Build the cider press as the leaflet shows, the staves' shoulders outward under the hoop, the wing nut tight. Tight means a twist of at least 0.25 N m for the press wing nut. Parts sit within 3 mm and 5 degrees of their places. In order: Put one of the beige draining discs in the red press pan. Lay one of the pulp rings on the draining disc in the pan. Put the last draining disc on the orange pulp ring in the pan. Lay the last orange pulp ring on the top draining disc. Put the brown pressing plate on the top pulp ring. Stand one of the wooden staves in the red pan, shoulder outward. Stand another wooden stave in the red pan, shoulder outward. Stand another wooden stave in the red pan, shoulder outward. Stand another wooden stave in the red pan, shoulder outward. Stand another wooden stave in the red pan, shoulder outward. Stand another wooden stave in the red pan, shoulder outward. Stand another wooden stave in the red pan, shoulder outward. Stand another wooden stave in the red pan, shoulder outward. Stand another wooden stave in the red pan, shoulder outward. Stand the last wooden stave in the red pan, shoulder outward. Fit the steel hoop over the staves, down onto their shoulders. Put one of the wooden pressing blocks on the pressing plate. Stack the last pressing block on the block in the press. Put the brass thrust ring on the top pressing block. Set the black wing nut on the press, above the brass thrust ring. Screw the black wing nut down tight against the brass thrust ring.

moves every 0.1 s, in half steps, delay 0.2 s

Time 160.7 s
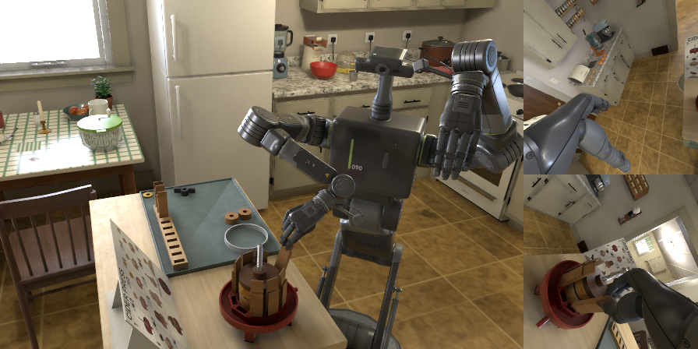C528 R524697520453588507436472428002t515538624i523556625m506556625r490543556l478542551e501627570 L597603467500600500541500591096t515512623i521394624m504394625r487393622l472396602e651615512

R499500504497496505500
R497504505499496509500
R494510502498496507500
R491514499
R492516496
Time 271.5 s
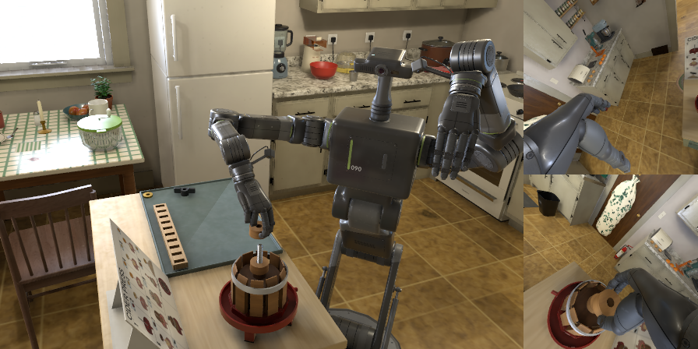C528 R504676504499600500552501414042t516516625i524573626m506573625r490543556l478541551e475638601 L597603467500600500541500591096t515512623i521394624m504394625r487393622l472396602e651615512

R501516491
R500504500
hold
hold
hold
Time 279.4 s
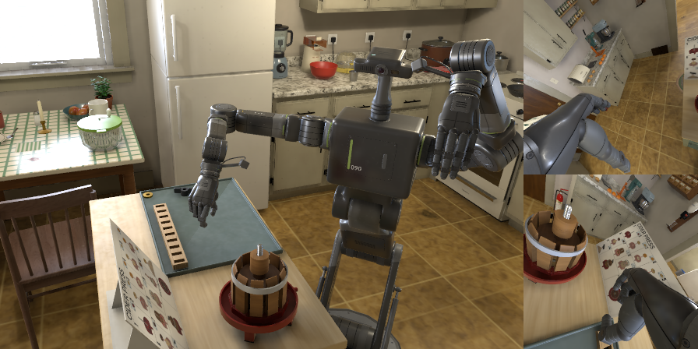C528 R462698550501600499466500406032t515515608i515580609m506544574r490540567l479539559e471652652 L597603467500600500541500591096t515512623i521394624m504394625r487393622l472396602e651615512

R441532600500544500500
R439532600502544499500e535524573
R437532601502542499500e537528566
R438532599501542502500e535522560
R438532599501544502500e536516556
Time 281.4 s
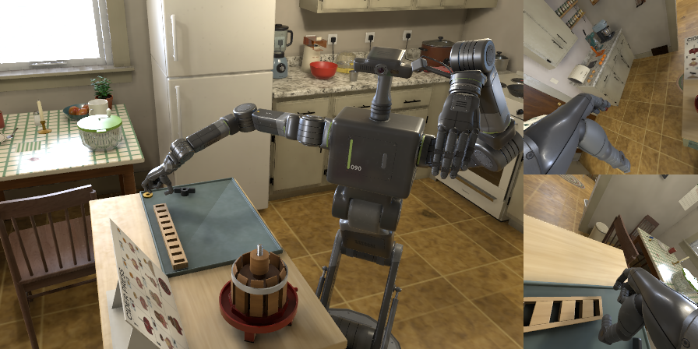C528 R402733649501600500403501525032t515515608i515580609m506544574r490540567l479539559e490663685 L597603467500600500541500591096t515512623i521394624m504394625r487393622l472396602e651615512

R439532594500542500500
R448526583502536499500
R459518565503528501500
R478506536501518502500r500500499
hold
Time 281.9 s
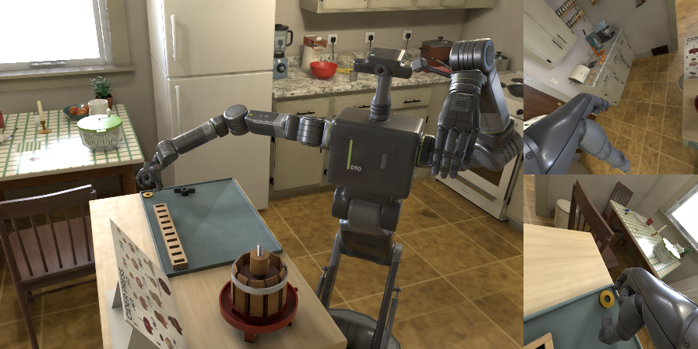C528 R389740670502600500416502554032t515515608i515580609m506544574r490540567l479539559e481662673 L597603467500600500541500591096t515512623i521394624m504394625r487393622l472396602e651615512

R502496499
hold
hold
R503512497503498501500e489492485
R503524495e482482470
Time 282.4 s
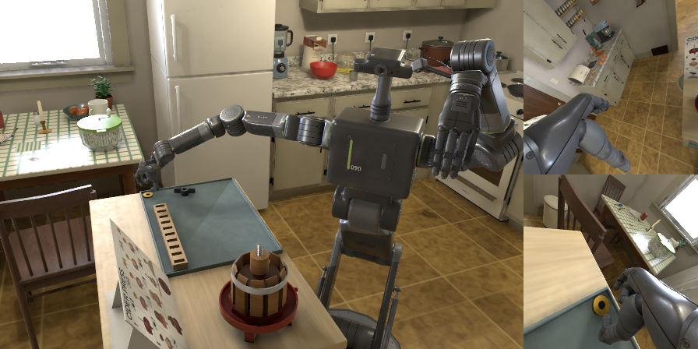C528 R387741672501600499418501557032t515515608i515580609m506544574r490540566l479539559e480662671 L597603467500600500541500591096t515512623i521394624m504394625r487393622l472396602e651615512

R503528495e476478457
R503526497501500502500e478486456
R504520499
R506514498
R508506498
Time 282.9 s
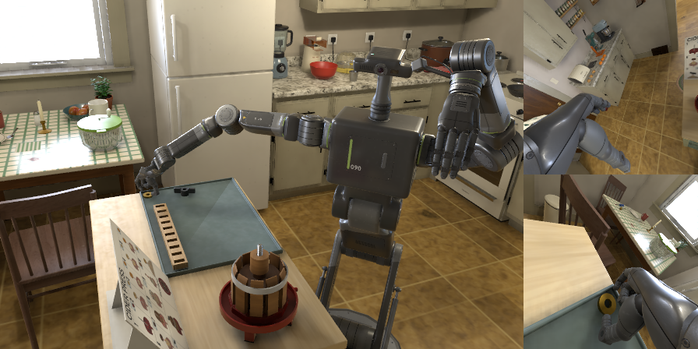C528 R387748672499600501418499557031t515515608i516579609m506544574r490540566l479539559e475658663 L597603467500600500541500591096t515512623i521394624m504394625r487393622l472396602e651615512

R512504492
R516504491i500500501
R517504488
R520500490
R521498487e505494515
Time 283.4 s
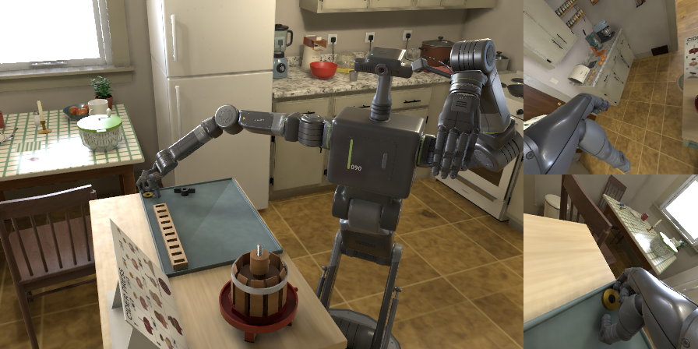C528 R389749670499600501418499557032t515515608i516580609m506544574r490540566l479539559e476658665 L597603467500600500541500591096t515512623i521394624m504394625r487393622l472396602e651615512

R521496487e504492511
R519496488e500492508
R517498488e501496510
R514498491e500496508
R511496495
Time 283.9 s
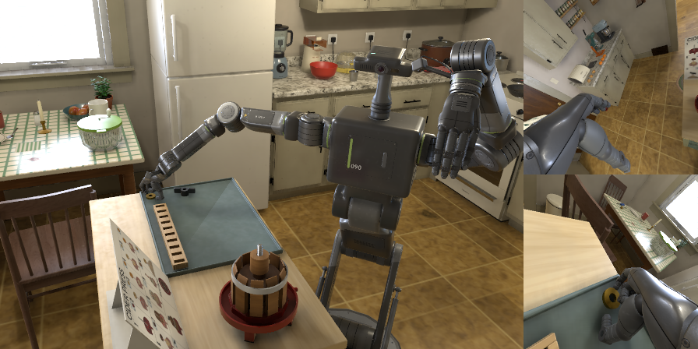C528 R393749668499600501418499557032t515515608i516580609m506544574r490540566l479539559e478656668 L597603467500600500541500591096t515512623i521394624m504394625r487393622l472396602e652615512

hold
hold
hold
hold
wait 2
R501496497
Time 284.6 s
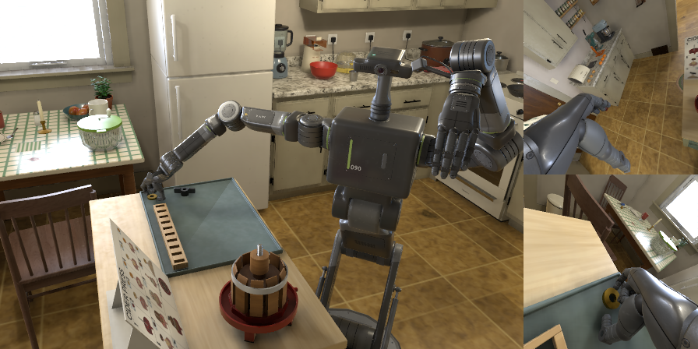C528 R394749667499600501418499557031t515515608i516580609m506544574r490540566l479539559e478656669 L597603467500600500541500591096t515512623i521394624m504394625r487393622l472396602e651615512

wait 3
R499502503t501502498i500497498
R494504506499502498500t502504498i501495498
Rt501504499i501495499
R496500501t501505500i501495500
Rt500504500i500495500
hold
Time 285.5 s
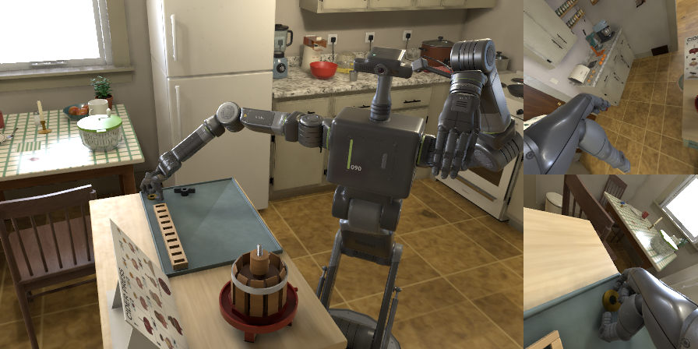C528 R393750668500600500418500557024t516519606i517574607m506544574r490540566l479539559e477657667 L597603467500600500541500591096t515512623i521394624m504394625r487393622l472396602e651615512

R504498499t500502500i500496501
Rt500498500i500499500
Rt500501499i500497499m500500499r500500499l500500499
Rt500504498i501495498m500500497r500500497l500500497
Rt500505499l501500497
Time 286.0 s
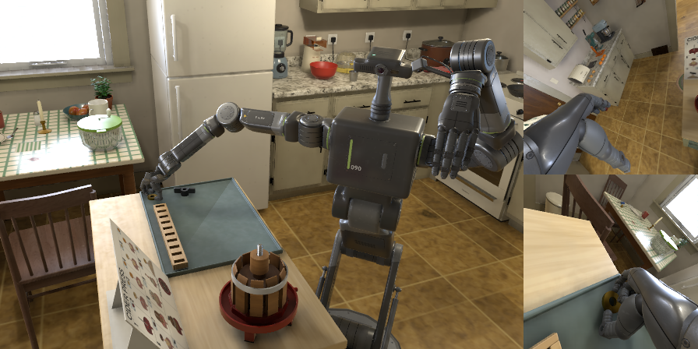C528 R392750668500600500418500557022t516520606i517571607m506544574r490540566l479539559e477657667 L597603467500600500541500591096t515512623i521394624m504394625r487393622l472396602e651615512

R504494499t501506499i501494499m500500497r500500497
R504486499m500500497r500500497l501501498
R505478496500498500500t501506499m500500497l500500498
R510474491500496500500m500500497r500500497l500500498e506488519
R523472472500486500500t500506498i501494498m500500497r500500497l500500498e516484531
